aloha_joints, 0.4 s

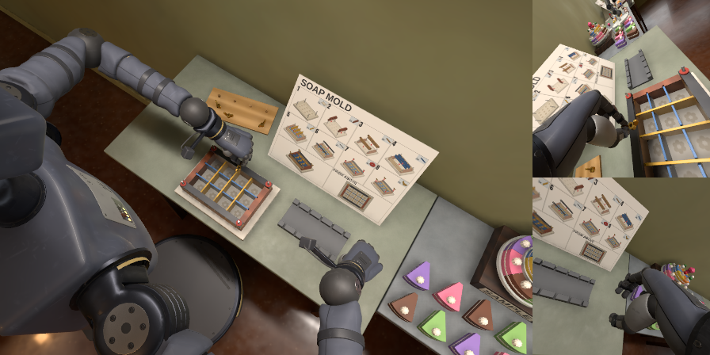R joints 99 87 -124 124 -138 44 -121, 440 -372 198, -1 0 -100, 100 -1 -1, 36, tips 15 21 125, 24 72 126, 6 72 126, -10 40 66, -21 39 59. L joints 55 41 -88 112 44 -41 18, 434 33 117, 4 -6 -100, -48 88 -7, 0, tips 15 -39 124, 17 -52 126, 6 -45 63, -10 -42 56, -22 -42 50. Torso joints 878. Base. Camera 200 -334 1054, 25 28 -93, 75 -66 1
[0.952, 0.721, -1.540, 1.951, 0.775, -0.707, 0.314, 0.00, 0.015, -0.039, 0.124, 0.017, -0.052, 0.126, 0.006, -0.045, 0.063, -0.010, -0.042, 0.056, -0.022, -0.042, 0.050, 1.721, 1.523, -2.173, 2.166, -2.412, 0.768, -2.109, 0.37, 0.015, 0.021, 0.125, 0.024, 0.072, 0.126, 0.006, 0.072, 0.126, -0.010, 0.040, 0.066, -0.021, 0.039, 0.059, 0.878, 0.000, 0.000, 0.000]

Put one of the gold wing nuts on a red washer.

[1.143, 0.526, -1.721, 1.870, 1.306, -0.655, -0.317, 0.00, 0.016, -0.049, 0.120, 0.018, -0.043, 0.122, 0.006, -0.045, 0.063, -0.010, -0.042, 0.056, -0.021, -0.042, 0.051, 1.721, 1.524, -2.173, 2.166, -2.411, 0.767, -2.110, 0.37, 0.015, 0.021, 0.125, 0.024, 0.072, 0.126, 0.006, 0.072, 0.126, -0.010, 0.040, 0.066, -0.021, 0.039, 0.059, 0.878, 0.000, 0.000, 0.000]
